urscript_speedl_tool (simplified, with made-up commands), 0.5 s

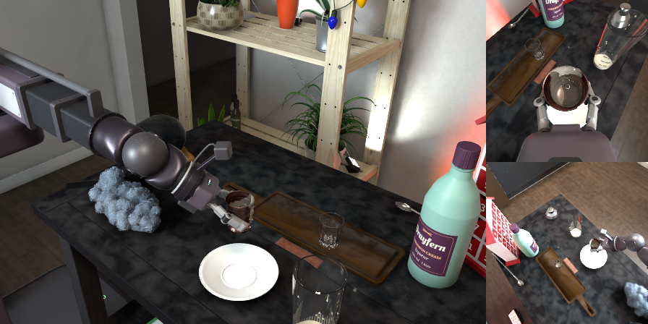R 0 481 618, 82 57 -9, -11 1 -99, 41. Camera 1552, 0 52 86, 100 0 0

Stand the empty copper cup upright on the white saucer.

speedl(in_tool([-0.083, 0.000, 0.056, 0.00, 0.01, 0.00]), a=5)
rq_move(139)
